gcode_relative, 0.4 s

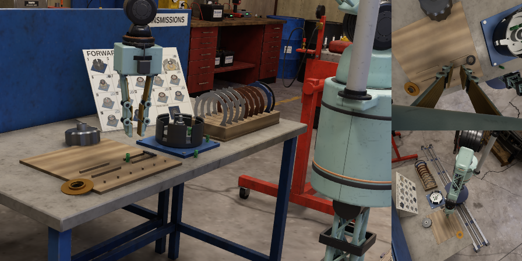R 504 503 100, 0 -2 -100, -49 -87 1, 24. Camera -522 1673 535, 55 -79 -27, -81 -59 8

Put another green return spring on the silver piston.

G91 G1 X-4.6 Y21.2 Z-23.1
